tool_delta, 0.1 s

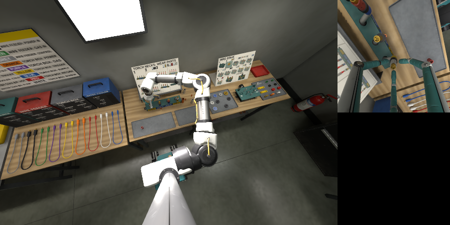R -173 924 485, -9 100 4, -66 -3 -75, 35, tips 0 -24 199, 20 12 199, -21 12 199. Base. Camera 1081, 0 92 40, 100 0 0

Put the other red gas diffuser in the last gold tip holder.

R512517474500501501501t500501500i500500500m500500500 B500500500
